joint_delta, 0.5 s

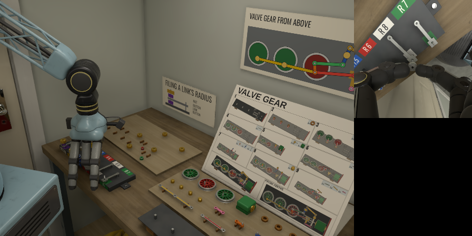R joints -55 60 -63 134 -97 -52 -82, 512 20 58, 0 0 -100, -98 -22 0, 8, tips 0 -17 158, 30 106 170, 0 14 160, -30 106 171. Torso joints 598. Base. Camera -212 -430 612, 87 23 -44, 26 -97 1

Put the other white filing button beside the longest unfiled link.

R509510515497518505489492t500502499i500500500m500496498r500500500 B500500500
